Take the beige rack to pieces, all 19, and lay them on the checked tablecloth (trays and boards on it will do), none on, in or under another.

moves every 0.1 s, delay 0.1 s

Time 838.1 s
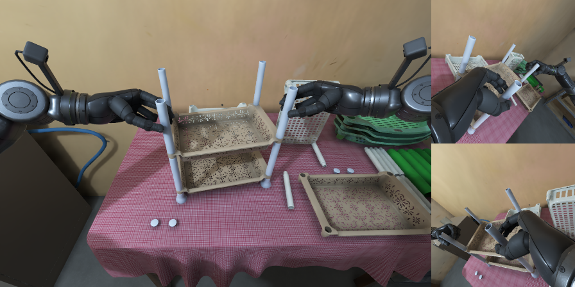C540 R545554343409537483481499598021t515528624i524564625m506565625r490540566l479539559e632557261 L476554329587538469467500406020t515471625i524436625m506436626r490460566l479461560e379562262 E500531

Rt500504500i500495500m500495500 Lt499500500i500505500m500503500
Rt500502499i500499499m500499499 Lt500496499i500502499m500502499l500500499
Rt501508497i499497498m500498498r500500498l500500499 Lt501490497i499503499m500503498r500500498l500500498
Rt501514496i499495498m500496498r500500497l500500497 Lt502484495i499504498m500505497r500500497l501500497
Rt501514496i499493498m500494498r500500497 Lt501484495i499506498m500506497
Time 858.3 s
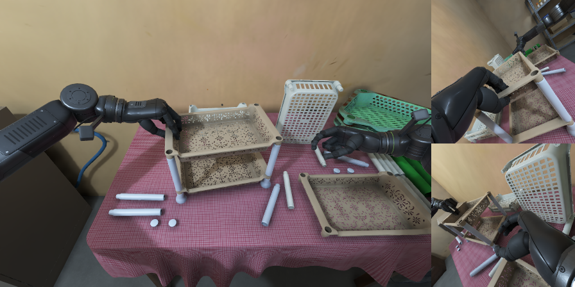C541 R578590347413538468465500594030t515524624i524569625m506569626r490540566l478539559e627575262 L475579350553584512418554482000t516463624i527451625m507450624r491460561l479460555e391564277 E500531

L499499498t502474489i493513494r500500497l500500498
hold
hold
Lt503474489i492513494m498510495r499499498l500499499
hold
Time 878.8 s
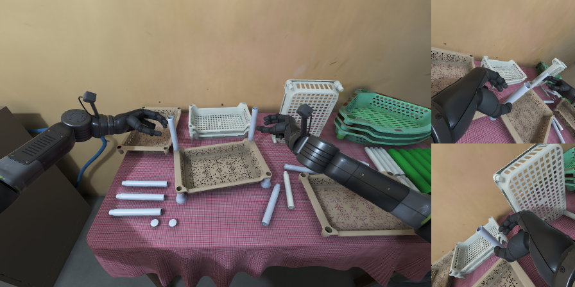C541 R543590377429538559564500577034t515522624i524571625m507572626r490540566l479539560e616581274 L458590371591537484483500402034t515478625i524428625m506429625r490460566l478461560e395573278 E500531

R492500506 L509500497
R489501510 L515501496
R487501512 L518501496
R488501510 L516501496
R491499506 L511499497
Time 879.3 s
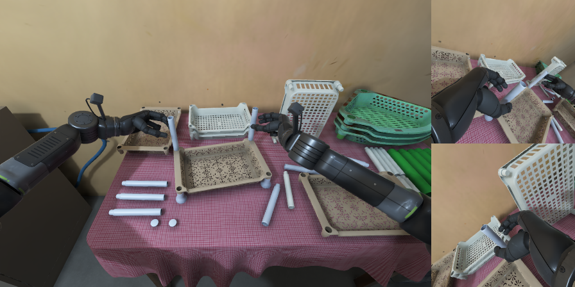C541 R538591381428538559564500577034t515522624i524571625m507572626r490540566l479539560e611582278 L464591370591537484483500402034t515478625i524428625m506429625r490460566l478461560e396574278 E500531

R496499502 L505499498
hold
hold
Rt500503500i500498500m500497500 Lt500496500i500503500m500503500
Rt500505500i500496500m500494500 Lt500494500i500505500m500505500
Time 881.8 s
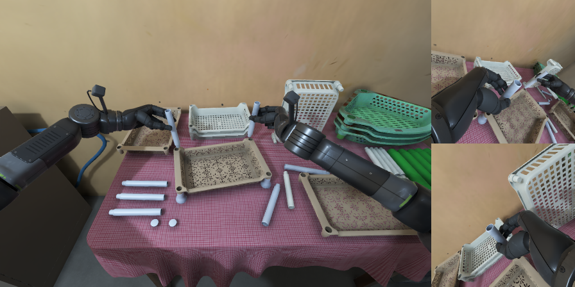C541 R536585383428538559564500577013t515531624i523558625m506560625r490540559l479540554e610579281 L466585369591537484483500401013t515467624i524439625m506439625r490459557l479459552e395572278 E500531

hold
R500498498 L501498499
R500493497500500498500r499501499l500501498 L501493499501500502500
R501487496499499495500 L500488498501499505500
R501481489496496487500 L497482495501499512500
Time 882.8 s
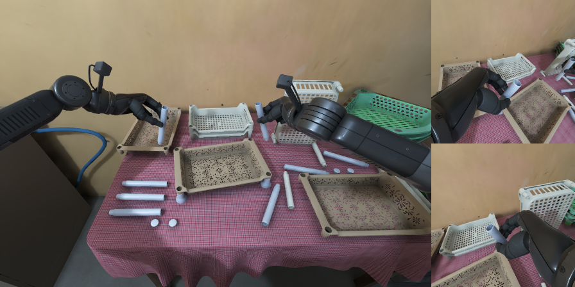C540 R540580371447574542549486586013t515531624i523558625m506560625r490542556l478541551e615563281 L460579366567573490488497401013t515467624i524439625m506439625r490458556l479458551e390553277 E500531

R515521484488489469500e498480504 L484516488503497533500
R517523488488489469500e495485506 L486520487502497532500
R518527494488489469500e490490510 L489525486502497532500
R518528500488489469500e486492512 L493528487503497533500
R519531506488488470500e481496515 L498535487503498534500
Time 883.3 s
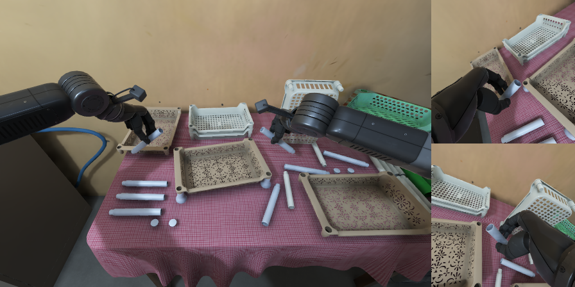C541 R550594364492598517521485597013t515531624i523558625m506560625r490542556l478541551e613554284 L451592359515599495497496400013t515467624i524439625m506439625r490458556l479458551e390541276 E500531

R519535510488488470500e479499516 L503540486503498534500
R516540511490490474500e477505516 L507545488502497529500
R511540510492491479500e478510514 L509545491502498523500
R505535506495494487500e483512510 L507538494501499515500
R502525501498498494500 L503527496501499508500t502486496r500499500
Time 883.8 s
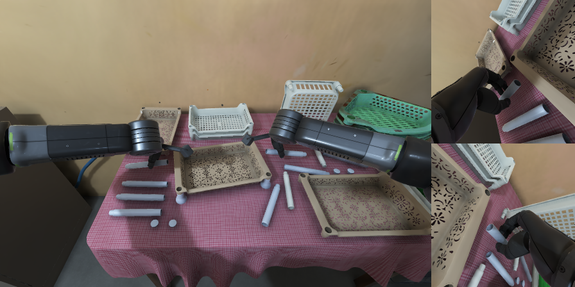C541 R559614369537593501498499600013t515531624i523558625m506560625r490542556l478541551e602555291 L451614354465593499502499400013t515467624i524439625m506439625r490458556l479458551e403542287 E500531

R500514499 L501515498
R499507499t501510498i500495499m500494498 L500508498t502489497i499506499m500506498
R500504499t500503499i500498499m500498499 L500504499t500496499i500502500m500502499
R500502499t500499500i500501500m500501500 L500502499t499500500i500499500m500499500r500501500
Rt500499500 Lt499501500m500498500
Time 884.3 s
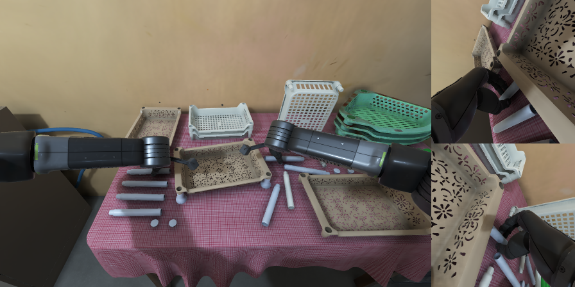C541 R560621369539592501498500600015t514530624i524558625m506561625r490542556l478541551e600559292 L451621353461592499503500400015t515468625i524439625m507439625r490458556l479458551e407546290 E500531

Rt500499500i500502500m500502500 L501500499t500501500i500497500m500498500
Rt500498500i500503500m500503500 Lt500502500i500497500m500497500
Rt500495500i500509500m500506500r500499501l500499501 Lt500506499i500493500m500494500r500500501l500501501
Ri500511500m500506500r500497503 Li500490500m500494500r500502503l501503503
Rt501498500i500510500r500499506l500499504 Li500490501r500501505l500502505
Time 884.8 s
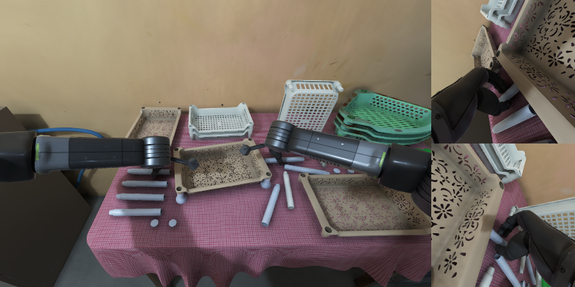C540 R560621369539592501498500600025t514526624i523564625m506566625r490541557l478541551e600559292 L451621353461592499503500400024t515473624i524434625m507433625r490459557l478459552e408546291 E500531

Ri500507501r500499505 Li500492501
Ri500504501l501499506 Lr500500503l500500502
R500497500r500500502 L500497499r500500502l500500502
R499493500r500500502l501499504 L501493500r500500502
R496482498499502501500t500493500i500505500m500507500r500500502l500500502 L503483500499502499500t501507501i500493500m500493500r500500502
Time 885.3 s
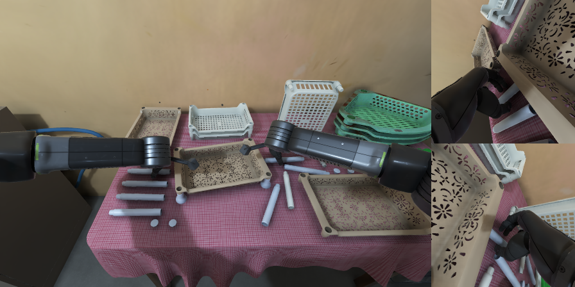C541 R560621369539592501498500600031t515525624i523573625m506569625r490540563l479539558e600559292 L451621353461592499503500400033t514476624i524425626m507431625r490460562l478461557e408546290 E500531

R493468494498506502500i500504500r500500502 L507471498499507498500i500498500r500500502l501500502
R489457490496513504500t500494500i500502500r500500502e490480506 L511464496498513497500t500506500r500500502
R485451486495521506500e482476510 L514461496496521495500i500502500r500500502
R482455485495526507500 L516466496494526493500l500500501
R481465487495529506500 L515474496494529493500i500501500
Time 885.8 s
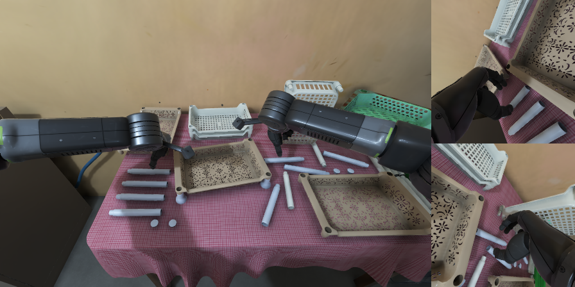C540 R554602364531594487521506598044t515518624i523577626m506576625r490540566l478539560e596551295 L457605353466594504479496402045t515483624i524423626m507424625r490460566l479461559e403539287 E500531

R482477491497530504500 L514484496494529493500
R483488495499529503500 L512492496494527493500
R486497499502527502500 L511499496495525493500e492506495
R489503501504525501500e474500508 L510501497496524493500e495507497
R490507502505523500500e476496505 L509503497496522494500
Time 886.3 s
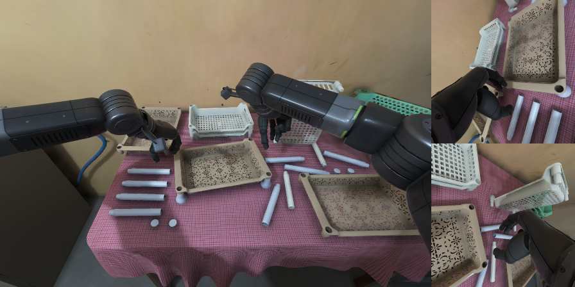C541 R545594361513596475566511574044t515518624i523577626m506576625r490540566l478539560e582547300 L465600351481598507434493425044t515483624i524424626m507424625r490460566l479461560e397539282 E500531

R492510502507522500500e479499504 L508504497496521495500
R493513502509522501500 L508506496496522495500
R494516502510522501500 L509506496495522494500
R495515501511521501500 L510505497495521494500
R495511499512521501500e490505502 L511504497496521495500
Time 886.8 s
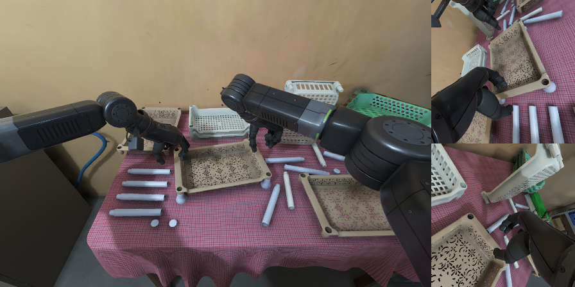C540 R540601363503599486590503543044t515518624i523577626m506576625r490540566l478539560e572550302 L470603350494600503409496458044t515483624i524424626m507424625r490460566l479461560e397546283 E500531

R495507497510517501500e493499501 L510502497497517496500
R497501497508512501500e495498501 L507501497498511497500
R498499497504506501500 L505500498499506499500
hold
R500500499500500500500
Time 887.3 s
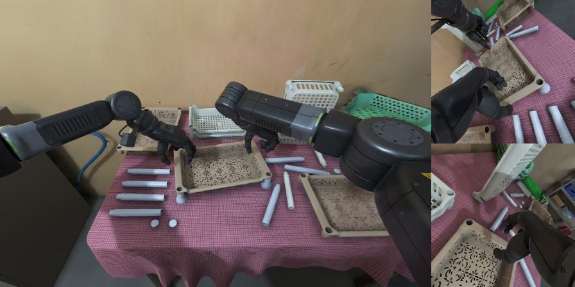C540 R538604363500600500598500521044t515518624i523577626m506576625r490540566l478539560e570550302 L474604349500600500402500479044t515483624i524424626m507424625r490460566l479461560e401552286 E500531

L500499499
hold
hold
R502504499 L501503499
R502510499 L501509499
R502516499 L501516499
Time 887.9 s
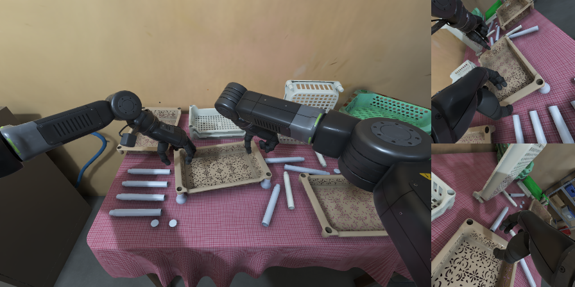C540 R538605363500600500598500521044t515518624i523577626m506576625r490540566l478539560e570551302 L474605349500600500402500479044t515483624i524424626m507424625r490460566l479461560e401552286 E500531

R501518499 L501519499
R501517499 L501517499
R501511499 L501511499
R501505498 L501505499
hold
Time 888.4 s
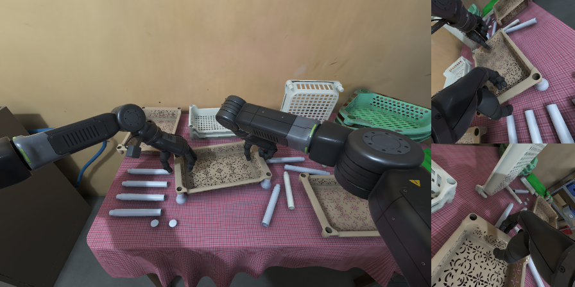C541 R538613363500600500598500521044t515518624i523577626m506576625r490540566l478539560e570556302 L474614349500600500402500479044t515483624i524424626m507424625r490460566l479461560e402556286 E500531

hold
Rt500504500i500497500m500498500 Lt500497500i500503500m500503500
Rt500506500i500495500m500496500 Lt500495500i500506500m500505500
Ri500495500 Lm500505500
Rt500504500i500495500m500496500 Lt500496500i500506500m500505500
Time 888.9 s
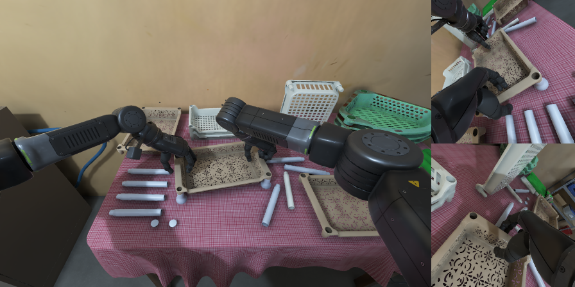C540 R539614363500600500598500521036t515522624i523573626m506573625r490540566l478539560e570556302 L474614349500600500402500479037t515480624i524428626m507427625r490460566l479461560e402557287 E500531

Rt500504500i500495500m500496500 Lt500497500i500506500m500505500
Ri500495500m500496500 Lt500497500i500506500m500505500
Rt500504500i500495500m500496501 Lt500496500i500506500m500505500
Rt500504500i500494500m500496501 Lt500496500i500506500m500505500
Rt500504500i500494500m500495500 Lt500496500i500506500m500505500
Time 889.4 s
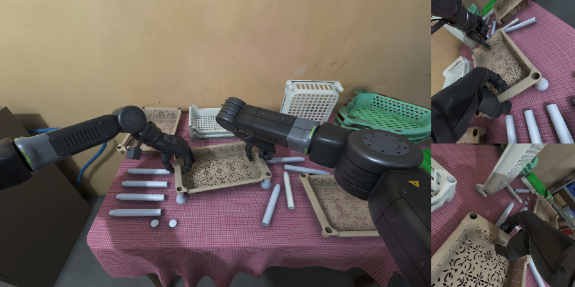C540 R538614363500600500598500521024t515527624i523565626m506567625r490540566l478539560e570556302 L474614349500600500402500479024t515475624i524437626m507435625r490460566l479461560e402557287 E500531

Rt500504500i500494500m500494500 Lt500496500i500506500m500506500
Rt500504500i500494500m500494500 Lt500499500i500500499m500506500
Rt500502500i500499500m500495500 Lt500501500m500506500
Rt500499500i500500499m500494500 Lt500495499i499505499m500501499
Rm500494500 Lt501490498i499507499m499502498r500500498l500500498
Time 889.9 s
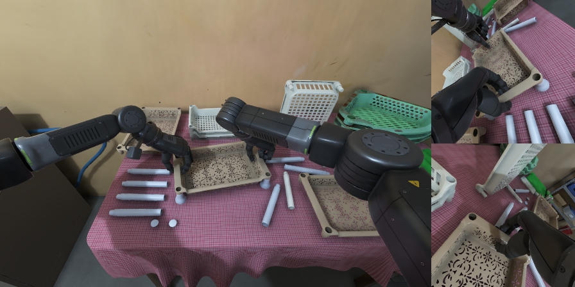C540 R538614363500600500598500521014t515530625i524560626m506559626r490540566l478539560e570556302 L474614349500600500402500479019t515474625i524440625m507441626r490460566l479461560e402557287 E500531

Rm500494500 L500499499t501485497i499508499m499504497r500500497l501500497
Rt500503499i500498500m500499499 Lt501487497i499507498r500500497
Rt500508498i500496499m500498498r500501499l501500499 Lm500505498r500500497l501499497
Rt501512497i499494498m499497497r500500497l501500497 Li499508497r500500497
Rt501512497m499496498 Lr500500497l500500498
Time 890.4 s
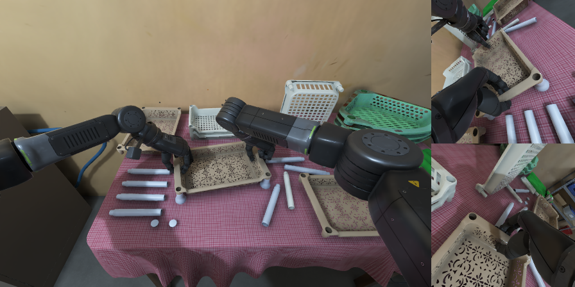C541 R538614363500600500598500521010t515531624i524559625m506553625r490540565l479539559e570556302 L474614349500600500402500479015t515472624i524442626m506441625r490460562l479460556e402557286 E500531

Rr500500497l501500497 Lr500500497l500500498
Rm500497499r500500497
Ri499495499r500500497l500500498 Lr500499497l500499498
Rr500500497l500500498
hold
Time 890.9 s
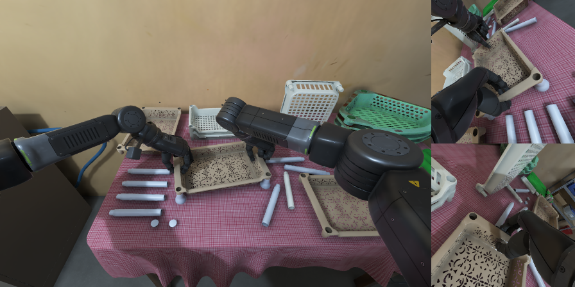C541 R538614363499600500598501521009t515532624i523559625m506553624r490540561l479539555e570556302 L474614349500600500402500479015t515472624i524442626m506441625r490459558l479460553e402557286 E500531

Rr500501497l500501498 Lr499499499l500499499
hold
R502498499
Rt501511497m500498499r499501499l500501498 Li498508497r500498499
hold
hold
